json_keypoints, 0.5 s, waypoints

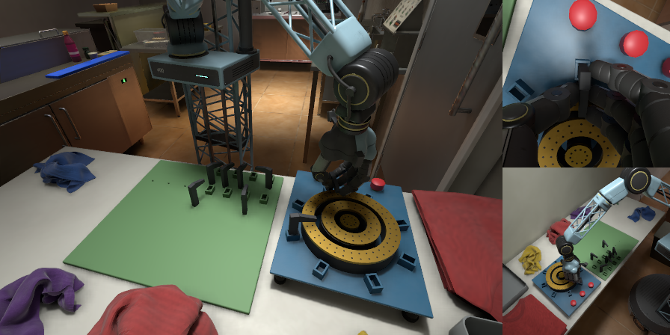R 365 696 123, -19 -5 -98, -55 83 7, 5, tips 0 -18 176, 30 11 178, 0 11 177, -30 9 178. Camera 889 744 533, -70 -39 -60, -47 88 -3
{"arm": {"points": [388.1, 702.1, 240.5, 371.8, 685.6, 122.1, 357.9, 706.5, 123.8], "thumb": [0.0, -17.8, 175.9], "index": [30.3, 11.4, 178.5], "middle": [0.0, 10.5, 177.5], "ring": [-30.3, 9.4, 178.1]}}

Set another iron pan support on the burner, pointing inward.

{"arm": {"points": [387.7, 702.4, 242.5, 372.4, 684.2, 124.0, 356.4, 708.2, 125.9], "thumb": [0.0, -19.8, 176.3], "index": [30.3, 12.4, 178.5], "middle": [0.0, 12.7, 177.8], "ring": [-30.3, 10.4, 178.2]}}
